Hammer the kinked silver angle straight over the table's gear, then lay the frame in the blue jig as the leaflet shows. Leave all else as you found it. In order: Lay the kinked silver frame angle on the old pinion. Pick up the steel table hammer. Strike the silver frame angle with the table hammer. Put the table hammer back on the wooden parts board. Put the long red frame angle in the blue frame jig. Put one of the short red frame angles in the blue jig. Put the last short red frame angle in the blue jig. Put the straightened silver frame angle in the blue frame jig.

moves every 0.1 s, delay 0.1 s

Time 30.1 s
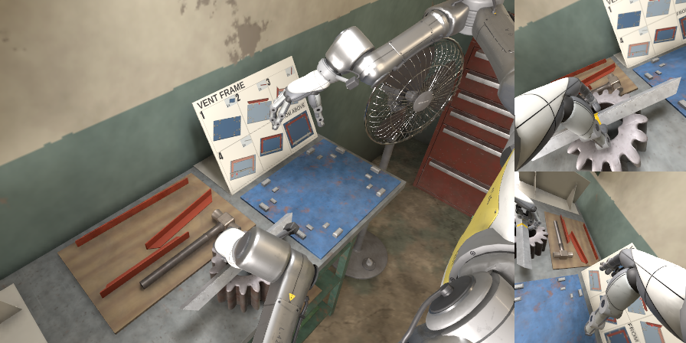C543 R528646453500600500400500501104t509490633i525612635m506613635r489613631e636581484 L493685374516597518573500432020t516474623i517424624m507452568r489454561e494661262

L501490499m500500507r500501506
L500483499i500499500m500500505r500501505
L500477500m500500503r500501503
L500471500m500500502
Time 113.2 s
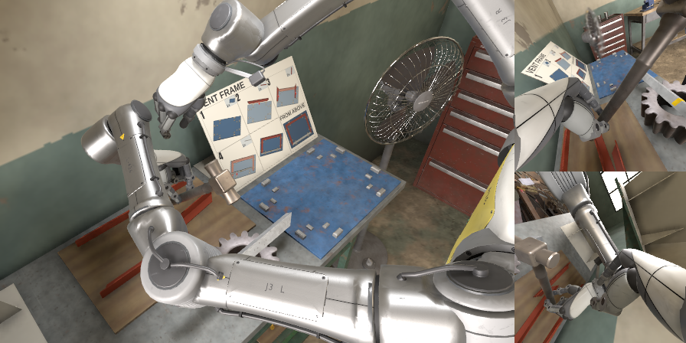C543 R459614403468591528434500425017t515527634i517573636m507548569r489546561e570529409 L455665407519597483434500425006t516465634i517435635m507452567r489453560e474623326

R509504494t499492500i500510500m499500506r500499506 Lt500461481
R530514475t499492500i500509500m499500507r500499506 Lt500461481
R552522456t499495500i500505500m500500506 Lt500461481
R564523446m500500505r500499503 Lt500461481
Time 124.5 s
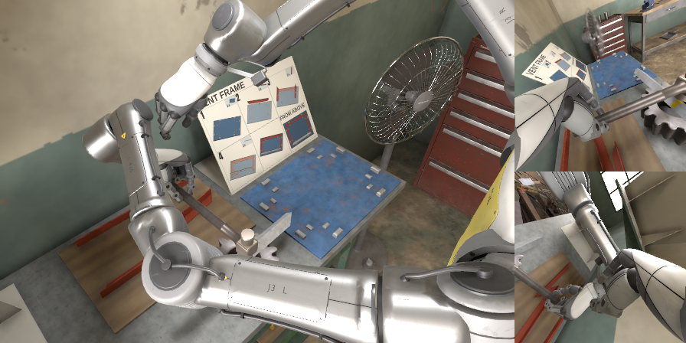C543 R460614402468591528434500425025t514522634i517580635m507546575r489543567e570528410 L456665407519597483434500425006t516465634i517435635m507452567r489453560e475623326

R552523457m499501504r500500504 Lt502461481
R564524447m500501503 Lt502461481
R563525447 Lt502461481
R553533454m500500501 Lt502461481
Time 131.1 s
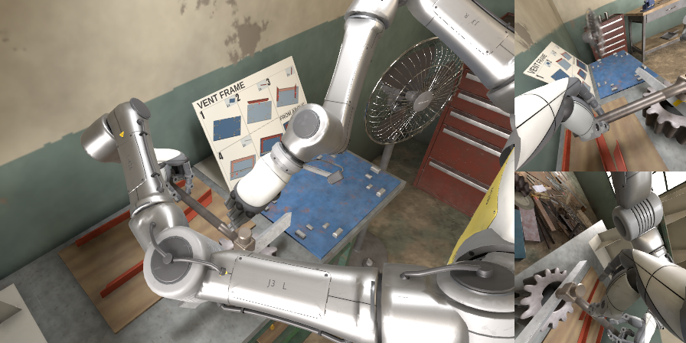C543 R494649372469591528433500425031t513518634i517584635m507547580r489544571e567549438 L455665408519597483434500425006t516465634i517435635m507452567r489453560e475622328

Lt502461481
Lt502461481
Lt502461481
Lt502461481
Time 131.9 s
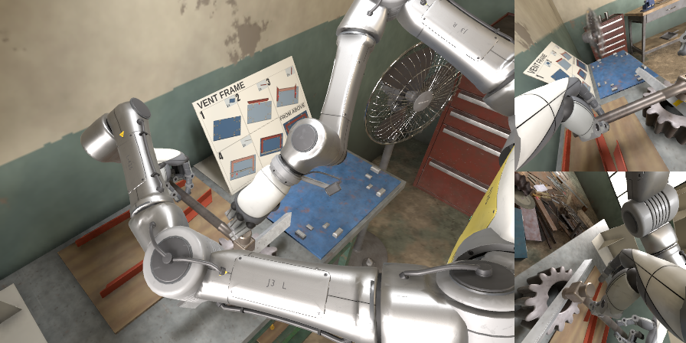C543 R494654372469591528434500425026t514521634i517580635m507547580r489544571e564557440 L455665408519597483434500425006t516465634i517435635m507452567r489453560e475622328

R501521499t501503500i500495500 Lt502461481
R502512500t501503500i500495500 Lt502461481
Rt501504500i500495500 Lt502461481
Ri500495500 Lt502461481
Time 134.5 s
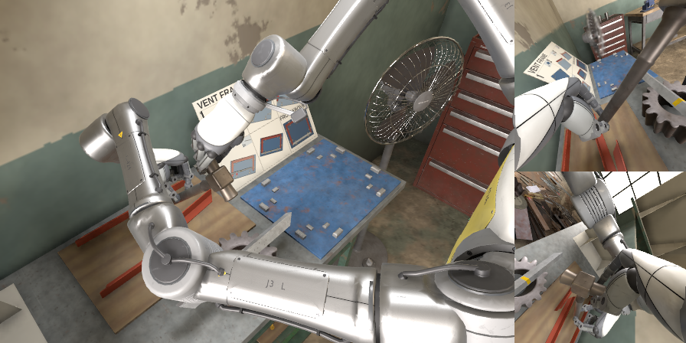C543 R476622387469591527434500425013t515530634i516570635m507549568r489546560e577529424 L454665407520597483434500425006t516465634i517435635m507452567r489453560e475622328

R501494502t504540482e497500494 Lt503461481
Rt504540482e497501496 Lt503461481
R503496500501501501500t504540482e497500496 Lt503461481
R503496500t504540482e497500495 Lt503461481
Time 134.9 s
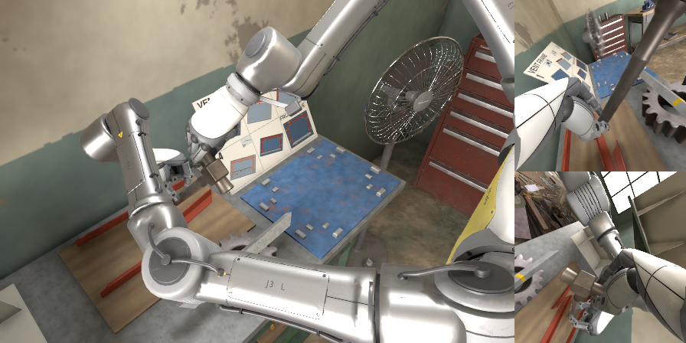C543 R474620389469591527434500425013t515530634i516570635m507549568r489546560e577528422 L454665407519597483434500425006t516465634i517435635m507452567r489453560e475622328

R503496499501500501500t503540482e497501495 Lt503461481
R503496499t503540482e497500495 Lt503461481
Rt503540482e497500494 Lt503461481
Rt503540482 Lt503461481
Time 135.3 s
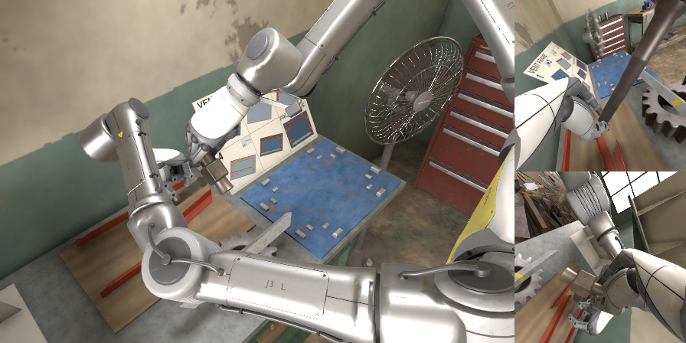C543 R474620389468591528434500425013t515530634i516570635m507549568r489546560e577528422 L454665407519597483434500425006t516465634i517435635m507452567r489453560e475622327

Rt503540482 Lt503461481
R503498501500500500500t502527490i505472489 Lt503461481
Rt500507499i501493499 Lt503461481
R503497500t500499500i499500500 Lt503461481
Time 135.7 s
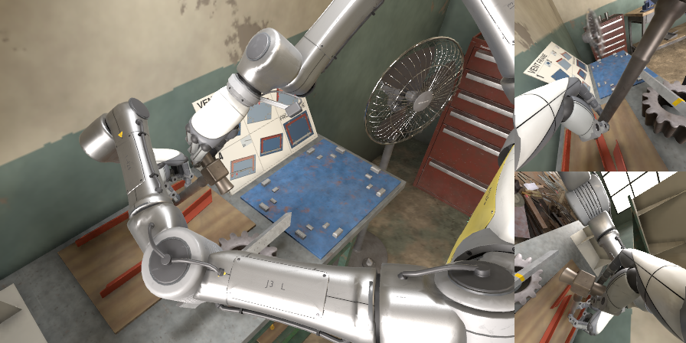C543 R474620389468591528434500425014t515530634i519570636m507549568r489546560e577528422 L454665407519597483434500425006t516465634i517435635m507452567r489453560e475622327

R502497500i496500500 Lt503461481
Rt500500499i499500499 Lt503461481
Rt499497500i499504500m500499504r500499504 Lt503461481
R503500500t499494500i499507500m500498507r500497506 Lt503461481
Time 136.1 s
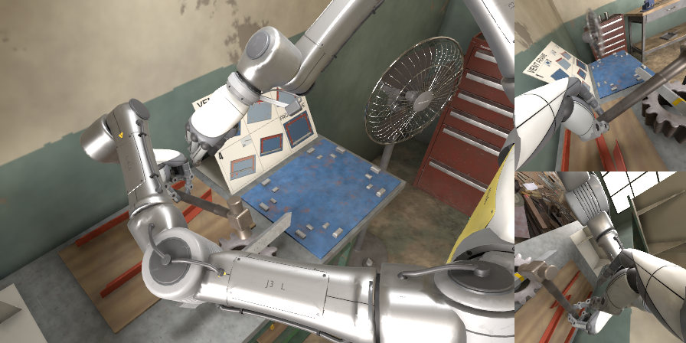C543 R475620389468591528434500425015t515529634i517571635m507549568r489546560e577527422 L455665407519597483434500425006t516465634i517435635m507452567r489453560e475622327

Rt499492500i500510500m500498508r500497507 Lt503461481
R506504496498505499500t499492500i500510500m499500507r500499506 Lt503461481
R522510480493520499500i500506500m499501505r500500505e498511516 Lt503461481
R537516467489535499500e495516520 Lt503461481
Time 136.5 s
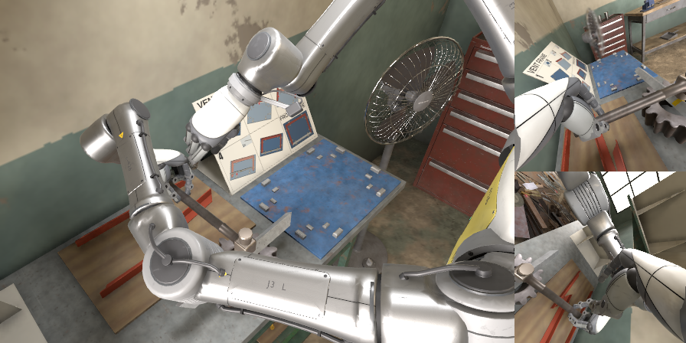C543 R476621387471591528429499430029t514520634i516583636m507547578r489543569e577529424 L454665407519597483434500425006t516465634i517435635m507452567r489453560e475622327

R540519466488542500500e488515507 Lt503461481
R534522471487542500500m500500501e481511489 Lt503461481
R523527479487542499500e476511479 Lt503461481
R513530488487542499500e473515476 Lt503461481
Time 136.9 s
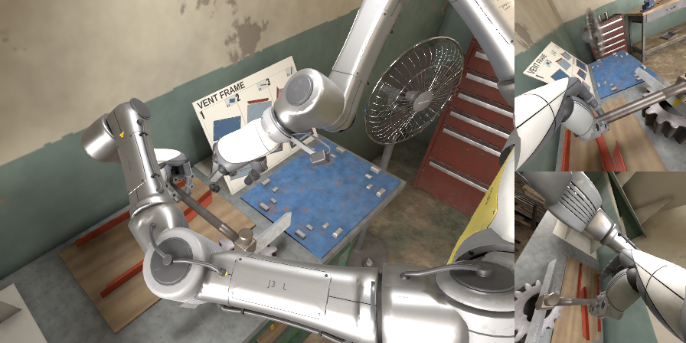C543 R491630374487597522402491482031t513518634i516584636m506547580r489543571e570534422 L455665407519597483434500425006t516465634i517435635m507452567r489453560e475622327

R506533496488543499500e472520477 Lt503461481
R503535501488543499500e472523479 Lt503461481
R502536502487542499500e473526481 Lt503461481
R502531502489537499500e478524485 Lt503461481
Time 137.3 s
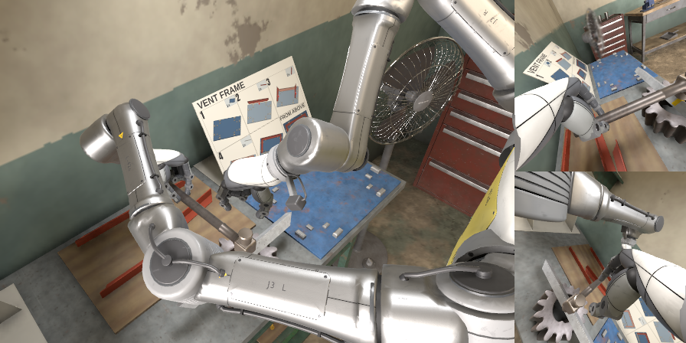C543 R493644372498600508410495543031t513518634i516584636m506547580r489543571e560542414 L454665407519597483434500425006t516465634i517435635m507452567r489453560e475622328

R502518501494522499500 Lt503461481
R502505500498508500500 Lt503461481
R502500500 Lt503461481
Lt503461481
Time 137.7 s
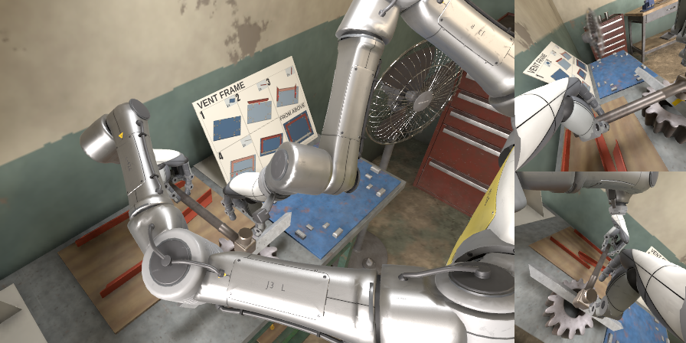C543 R493651372500600499425501566031t513518634i516584636m506547580r489543571e557546412 L454665407519597483434500425006t516465634i517435635m507452567r489453560e475622327

Lt503461481
Lt503461481
Lt503461481
R502499499 Lt503461481
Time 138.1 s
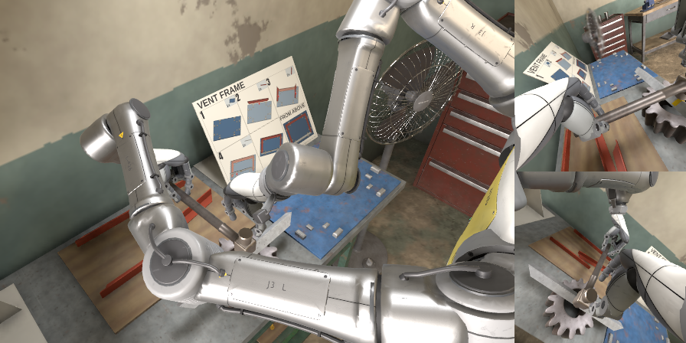C543 R493651372500600500425500566031t513518634i516584636m506547580r489543571e557546412 L454665407519597483434500425006t516465634i517435635m507452567r489453560e475622327

Lt503461481
R502499500 Lt503461481
Lt503461481
Ri500499500 Lt503461481
R502505500t501504500i500495500 Lt503461481
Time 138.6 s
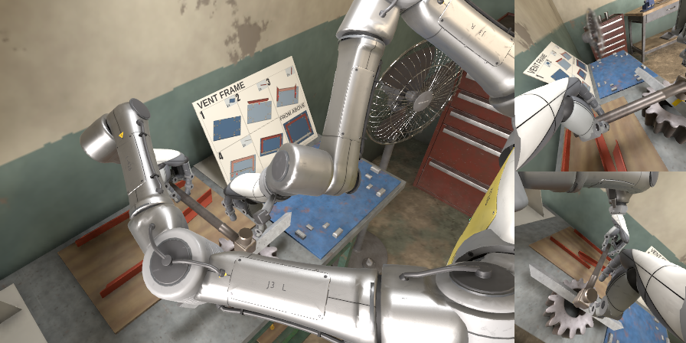C543 R494651372500600500425500566031t513518634i516584636m506547580r489543571e557546412 L454665407519597483434500425006t516465634i517435635m507452567r489453560e475622327

R502514500 Lt503461481
R501521500i500494500 Lt503461481
R501523500t501503501i500494500 Lt503461481
R502517500i500494500 Lt503461481
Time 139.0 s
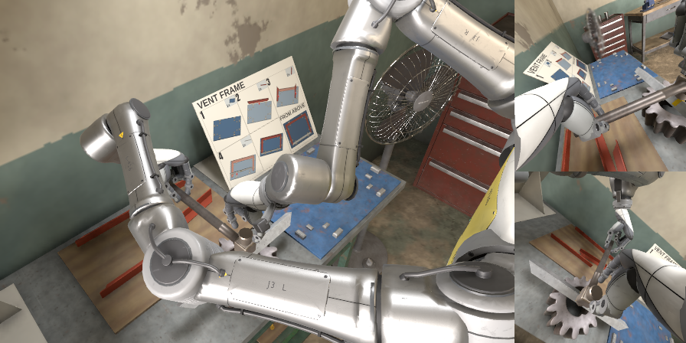C543 R494659372500600500425501566024t514522634i517577636m506547580r489543571e553552412 L454665407519597483434500425006t516465634i517435635m507452567r489453560e475622327

R502507500t501504500i500494500 Lt503461481
Rt501505500i500494500 Lt503461481
Rt501506500i500494500 Lt503461481
Rt501505500i500499499 Lt503461481
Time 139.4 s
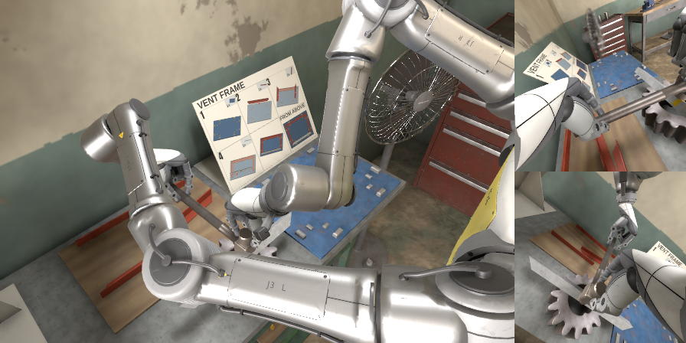C543 R494661372500600500425500566016t515527635i517572636m506547580r489543571e552553412 L455665407519597483434500425006t516465634i517435635m507452567r489453560e475622327

Rt500503499i500494498 Lt503461481
Rt502518494i503478493m500500498r500500498 Lt503461481
Rt504533488i506465486m500500496r500500497 Lt503461481
Rt505540482i508458479r500500497 Lt503461481
Rt504540483i508459480m500500497r500500497 Lt503461481
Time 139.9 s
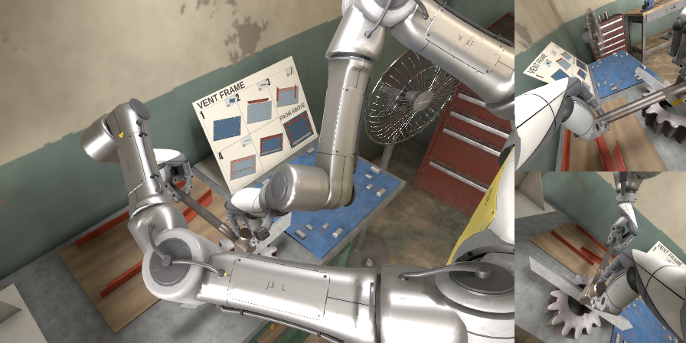C543 R494661372500600500425500566013t515529634i516570635m507548577r489543568e552553412 L454665407519597483434500425006t516465634i517435635m507452567r489453560e475622327

Rt504540483i508460480m500500497r500500497 Lt503461481
Rt504539483m500500497r500500497 Lt503461481
Rt504539483m500500497r500501497 Lt503461481
Rt504539483m500500497r500501497 Lt503461481
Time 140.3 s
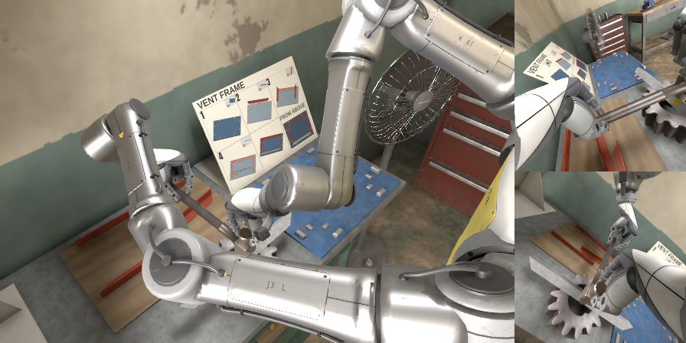C543 R494661372500600500425500566013t515530634i516570635m507548573r489544564e552553412 L454665407519597483434500425006t516465634i517435635m507452567r489453560e475622327

Rt504539483m500500497r500501497 Lt504461481
R502498500t504539483m500500497 Lt504461481
Rt504539483m500500497r500501498 Lt504461481
Rt504539483m500501498 Lt504461481
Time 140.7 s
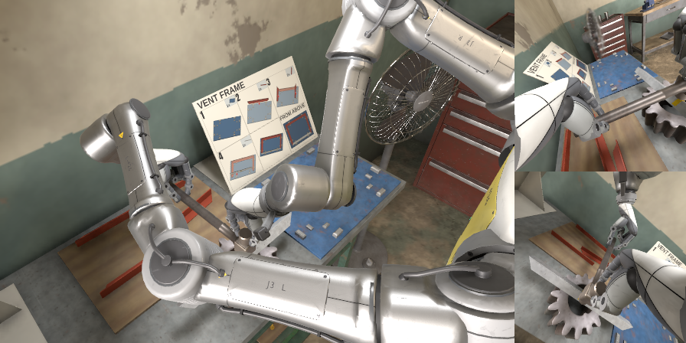C543 R494661372500600500425500566013t515530634i516570635m507548570r489545561e552553412 L454665407519597483434500425006t516465634i517435635m507452567r489453560e475622327

Rt504539483r500502499 Lt504461481
Rt504539483m500501499 Lt504461481
R502495500500500499500t504539483 L502497500t504461481
R501487501498499497500t504539483e505493505 L501494500500499500500t504461481
R499480504496497496500t504539483e510488511 L498491498500497500500t504461481
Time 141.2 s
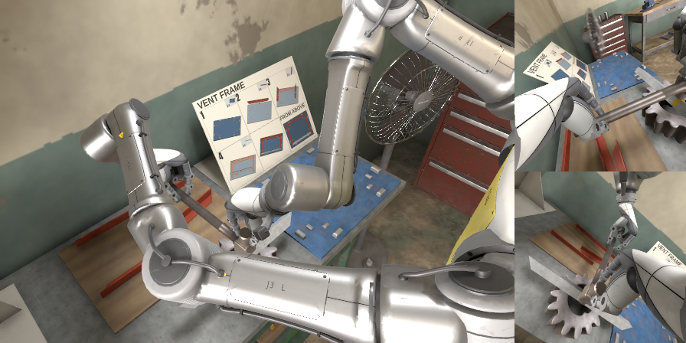C543 R494661372501600500425501566014t515530634i516570635m507549567r489547560e552553412 L454665407519597483434500425006t516465634i517435635m507452567r489453560e475622327

R499481508496492496500t504539483 L491492494500492500500t504461481
R499485512498486497500t504539483 L484495490500486500500t504461481
R498490516499481498500t504539483 L479498485500481500500t504461481
R497495518499478499500t504539483 L478499481500478500500t504461481
